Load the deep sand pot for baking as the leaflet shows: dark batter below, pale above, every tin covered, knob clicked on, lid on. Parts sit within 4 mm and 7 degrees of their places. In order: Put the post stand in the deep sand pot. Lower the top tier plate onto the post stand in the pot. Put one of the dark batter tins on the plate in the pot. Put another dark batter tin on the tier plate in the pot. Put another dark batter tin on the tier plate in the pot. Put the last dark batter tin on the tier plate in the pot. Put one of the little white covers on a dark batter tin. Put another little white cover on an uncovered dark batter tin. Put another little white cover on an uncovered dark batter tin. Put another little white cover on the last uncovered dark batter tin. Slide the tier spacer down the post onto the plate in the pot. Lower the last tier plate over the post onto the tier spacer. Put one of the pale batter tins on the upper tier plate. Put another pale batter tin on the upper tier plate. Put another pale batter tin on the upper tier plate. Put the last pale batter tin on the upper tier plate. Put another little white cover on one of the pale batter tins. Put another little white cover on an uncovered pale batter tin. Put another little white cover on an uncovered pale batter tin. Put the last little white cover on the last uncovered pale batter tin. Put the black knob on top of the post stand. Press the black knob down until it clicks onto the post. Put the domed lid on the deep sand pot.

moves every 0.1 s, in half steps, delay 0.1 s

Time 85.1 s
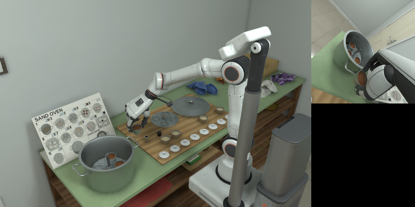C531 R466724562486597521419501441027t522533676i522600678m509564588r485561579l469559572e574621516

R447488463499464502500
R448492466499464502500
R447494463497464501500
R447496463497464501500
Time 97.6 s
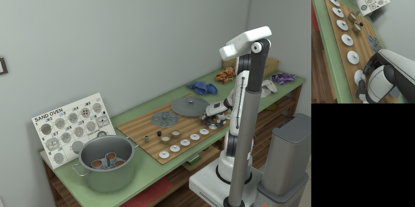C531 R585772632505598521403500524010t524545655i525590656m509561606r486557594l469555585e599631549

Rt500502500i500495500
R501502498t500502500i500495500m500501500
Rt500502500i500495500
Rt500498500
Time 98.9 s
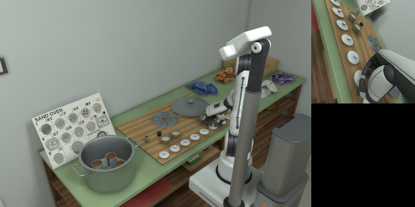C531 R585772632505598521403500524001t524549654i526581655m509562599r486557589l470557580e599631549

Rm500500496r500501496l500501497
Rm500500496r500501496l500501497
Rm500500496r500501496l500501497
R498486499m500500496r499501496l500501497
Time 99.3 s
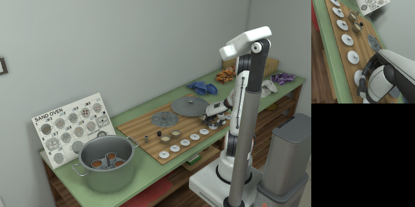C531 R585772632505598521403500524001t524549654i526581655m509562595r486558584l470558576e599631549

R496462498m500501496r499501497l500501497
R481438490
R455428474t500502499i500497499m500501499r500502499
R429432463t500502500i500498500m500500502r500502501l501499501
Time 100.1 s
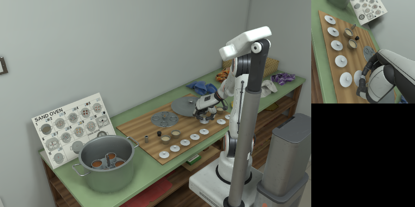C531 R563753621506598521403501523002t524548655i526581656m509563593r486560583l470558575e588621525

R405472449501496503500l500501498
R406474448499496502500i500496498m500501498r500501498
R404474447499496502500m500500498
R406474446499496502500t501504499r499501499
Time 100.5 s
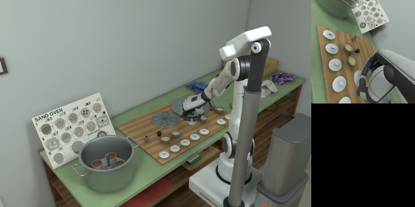C531 R543747611506598521402502521002t524549654i526581656m509564590r486561581l469559573e586620513

R408472442500494504500
R411474441500494504500
R409476441
R408476438498496504500
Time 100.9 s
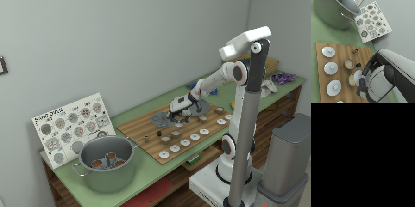C531 R522742598505598521402501518002t525549655i526581656m509564589r485561580l469559573e588619505

R409476436498494504500
R414476436
R415476434499494502500
R414476432
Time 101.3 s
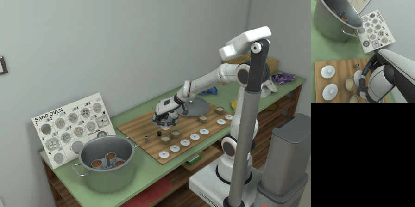C531 R503737584505598521401502515002t525549655i526581656m509564589r485561580l469559573e590619503

R419478435498496504500
R424480435498496504500
R426482436498494504500
R427484437
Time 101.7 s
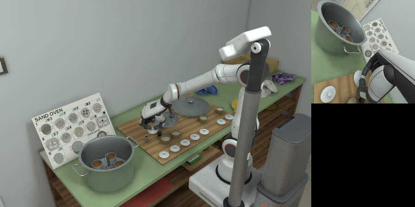C531 R485733570504598521401502512002t525549655i526581656m509564589r485561580l469559573e590619505

R426486434498496504500
R426488431498496504500
R425490428499496502500
R422490425499496502500
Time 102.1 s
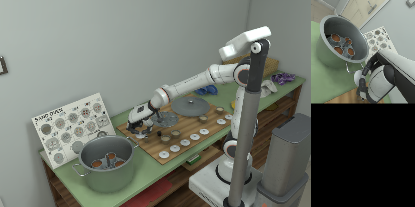C531 R469731556503598521400501509002t525549655i526581656m509564589r485561580l469559573e584619507

R421492422498494504500
R424494421
R425496419499496502500
R428498419499496502500
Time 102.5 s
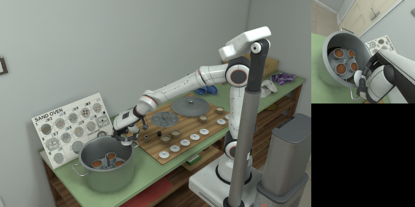C531 R450729537502598521400501506002t525549655i526581656m509564589r485561580l469559573e574620509

R428500419498496504500
R427506420498496504500
R434520429
R450534444499498502500
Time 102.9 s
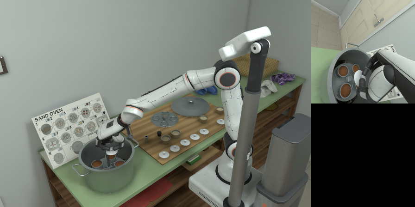C531 R434732520502598521400501504002t525549655i526581656m509564589r485561580l469559573e561624507

R473544470
R493536492
hold
R503502504
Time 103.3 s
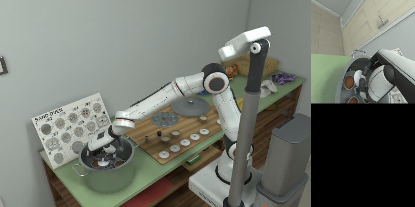C531 R430739515502598521400501503002t525549655i526581656m509564589r485561580l469559573e554626506

Rt499503499m500500501
Rt499502499i500497499m500499503r500499502l501499502
Rm500499505r500498503l501499503
R504500502m500499505r500498504l501498504
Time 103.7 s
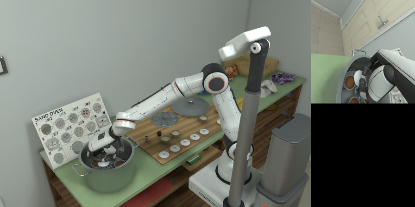C531 R430739515501598521400500503002t524549655i526581656m509563592r485560582l469558574e554626506

R508516502499500502500
R512536502500500504500
R511556501
R504564500
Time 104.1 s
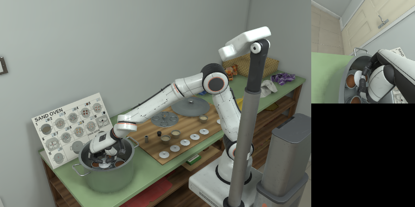C531 R431744516499598521400499503002t524549655i526581656m509562595r486559585l469557577e553626506

R501552498m500500502r500500501l501500501
R503532499i500498499m500500501
R503510499t500501500i500499500r500500499l501500500
Rt500499500i500501500m500500499r500500499l500500499
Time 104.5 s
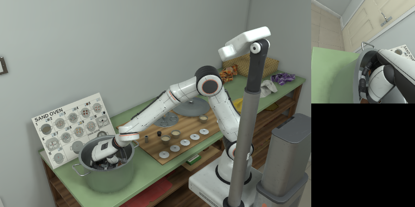C531 R431755516499598521400499503002t524549655i526581657m509562596r486559586l470557578e548628506

R502498501t500498500i500501500
Rt500498500i500502500
Rt500497500i499503500
Rt500496500i499504500
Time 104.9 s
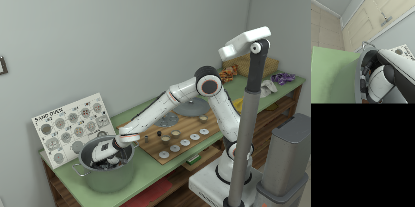C531 R431755516499598521400498503005t523546655i525583657m509562595r486559585l469557577e548629506

Rt500498500i499504500m500500503r500499502l501500502
Rt501500500m500499504r500500503
Ri500502500m500498505r500500503l500500504
Rt501501500m500499505r500500503l500500504
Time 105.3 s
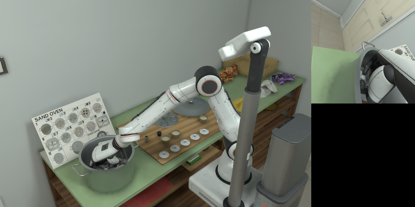C531 R431755516499598521400498503009t524544655i525588657m509561599r486559588l469557579e548629506

Rr500500503l500500502
Rm500501503r500500503l501500502
Rm500501503r500500503l501500502
hold
R502494501r500499502l500499502
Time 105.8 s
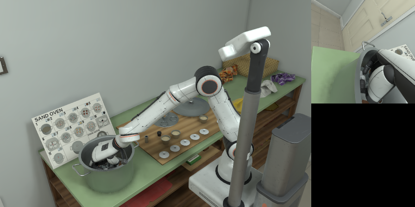C531 R431755516499598521400498503009t524545655i525588657m509561604r486558592l470556583e548629506

R502472501
R502446501r500499501l501499501
R504418502l501500500
R510406507
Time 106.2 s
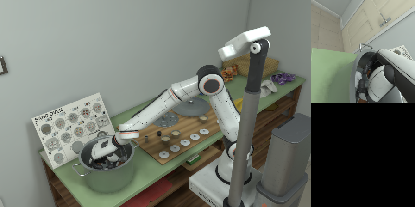C531 R431747516499598521400498503009t525545655i525588657m509561605r486557594l470555585e554626506

R531420530501506498500
R554448556501512498500t500498500i500502500
R570472573501518498500t500497500i500503500
R574490578501522498500
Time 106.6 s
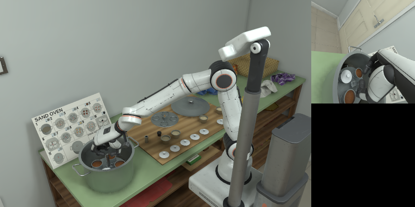C531 R441732526500598521401498511011t524543655i525590657m509561605r486557594l470555585e567622508

R576500579502526496500
R574502578504526497500
R576504579504528497500
R577504577504530497500
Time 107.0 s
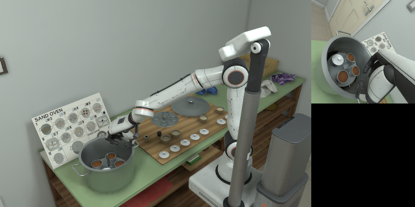C531 R455732541504598522404498527013t524542655i525591657m509561605r486557594l470555585e578620508

R579508578505532496500
R580510576505532496500
R581512574505532496500
R581514574505534496500
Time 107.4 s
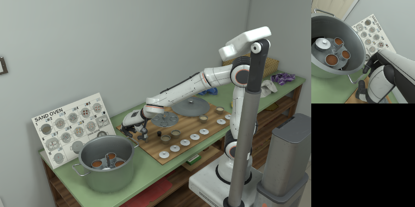C531 R472733557510597521412499548013t524542655i525591657m509561605r486557594l470555585e585619507

R580516572505534496500
R581518573505534496500
R582520571505534496500
R583522569505534496500
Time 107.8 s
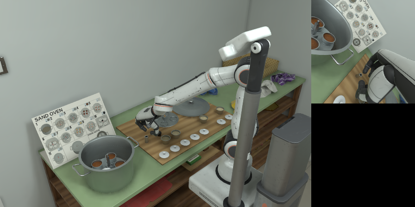C531 R491737574517597519429499571013t524542655i525591657m509561605r486557594l470555585e588619506

R585524566505534496500
R586526564505534496500
R587528562503534495500
R589528559503534495500
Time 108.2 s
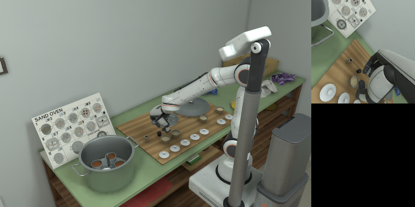C531 R507742586523596515446500584013t524542655i525591657m509561605r486557594l470555585e587619507

R590528557505534496500
R593528556505532496500
R592528553503532495500
R593528551503532495500
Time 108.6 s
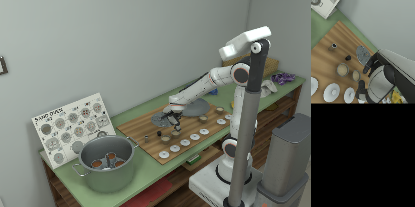C531 R527748597528596509468500595013t524542655i525591657m509561605r486557594l470555585e584619509

R594530550503530495500
R595530548503528495500
R595530548503528495500
R594530545503528495500
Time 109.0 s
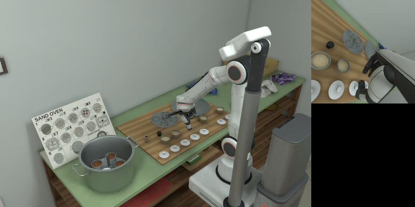C531 R547754608531595502490501599013t524542655i525591657m509561605r486557594l470555585e581620515

R592530544503526495500
R588528542503522495500
R571522533502516496500
R553516524502512496500
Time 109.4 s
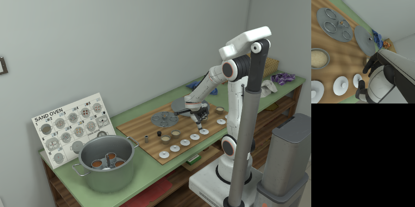C531 R566761617533594496507501600013t524542655i525591657m509561605r486557594l470555585e579621524

R528508511504506497500
hold
R501500498
hold
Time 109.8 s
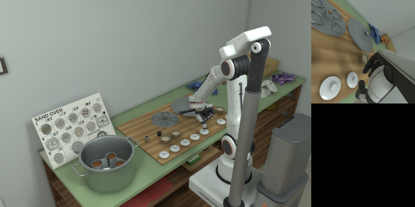C531 R571762619533594496511500599013t524542655i525591657m509561605r486557594l470555585e579622525

hold
hold
hold
R500502500
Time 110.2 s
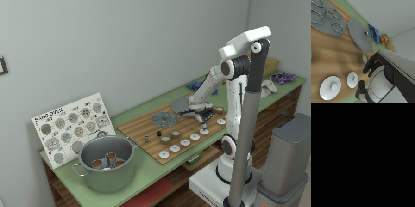C531 R571762619534594496511500599013t524542655i525591657m509561605r486557594l470555585e579622526

hold
hold
R501498498
hold
R502512496500502500500
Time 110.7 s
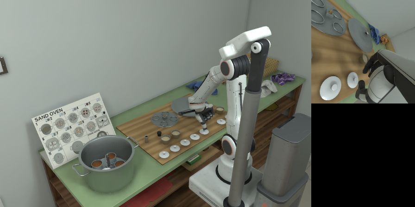C531 R571763619534594496511500599013t524542655i525591657m509561605r486557594l470555585e579622526

R503534490
R503546490
R503540495
R501526498500500500500
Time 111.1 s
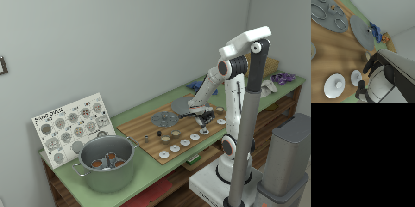C531 R571770617534594496512500599013t524542655i525591657m509561605r486557594l470555585e576624532

hold
Ri499500500
Rt500505500i500498500
Rt500507500i500495501
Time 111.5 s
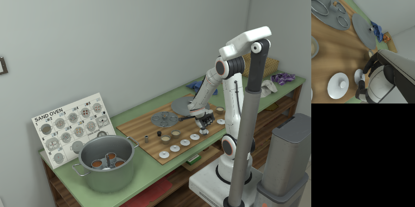C531 R571772617534594496512500599012t524543655i525591656m509561605r486557594l470555585e575624533

Rt500505500
R501502498i500495500
Rt500501500i501495500
Rt500502500i501495500
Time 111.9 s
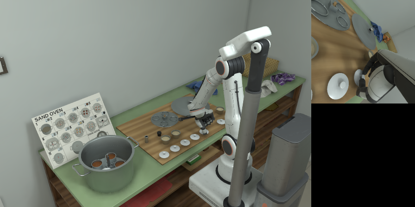C531 R571772618534594496512500599004t524548655i525585656m509561605r486557594l470555585e575624533

Rt500503500i501495500
Rt500498500i500496501
Rt500500499i499500500
Rt500503498i500498499m500501498r500500498l500500498
Rt501505498i501497498m500500495r500500496l501500496
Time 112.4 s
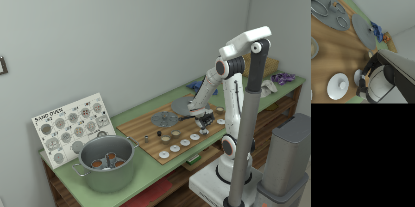C531 R571772617534594496512500599002t524549654i526582656m509562604r486557592l470555583e575624533

Rr500500496
Rm500500495r500500496l501501496
Rt500503499m500500496r500500496l501501496
Rm500500496r500501496
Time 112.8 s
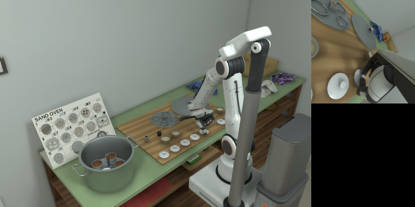C531 R571772617534594496512500599001t524550654i526582655m509562597r486557587l470556578e575624533

R501496498m500500496r500501496l500501497
R499474497m500500496r500501496l500501497
R492450494m500500496r500501496l500501497
R470430480t500502499i500497499m500501497l500501498
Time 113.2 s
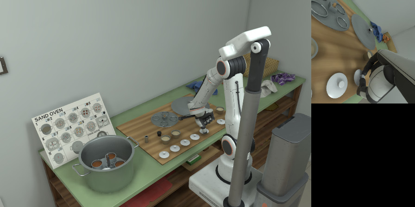C531 R570767617534594496512500599001t524550654i526582656m509562593r486558583l470558575e577623528

R450428462500498500500t500503499m500502498r499502499
R431440447498494499500i500496499r499502499
R419456439498492499500t501504499m500501499r499502499l500501499
R414468436497492501500r500501498
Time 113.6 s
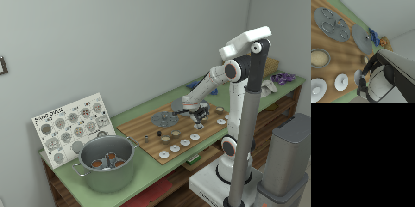C531 R556754607534594499508498600001t524550654i526581656m509564590r486560581l469559574e581620515

R415472434496492500500i501496498m500500499r500501498
R412474435496492500500l500500499
R410474434495490502500
R414474436495490502500
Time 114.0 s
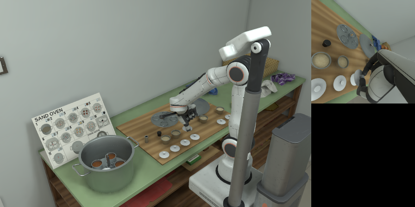C531 R537748593535594501501498600001t525550655i526581656m509564590r486561579l468559572e582620510

R414472436496490503500
R412474435497490501500
R412474435496490500500
R412474435495490502500
